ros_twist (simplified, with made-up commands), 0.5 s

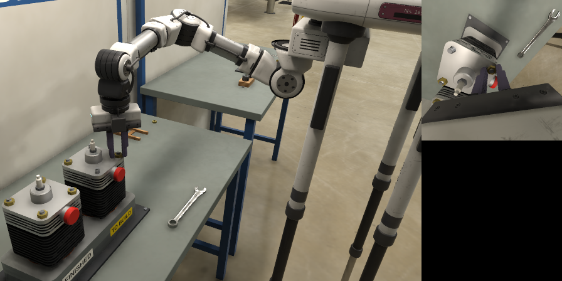R 564 453 221, 0 0 -100, -73 -68 0, 20. Base. Camera 100 1104 695, 28 -83 -48, -93 -36 8

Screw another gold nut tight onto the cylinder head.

twist: {linear: {x: 0.000, y: 0.000, z: 0.044}, angular: {x: 0.00, y: 0.00, z: 0.00}}
gripper: {position: 0.032}
cmd_vel: {linear: {x: 0.000, y: 0.000}, angular: {z: 0.000}}
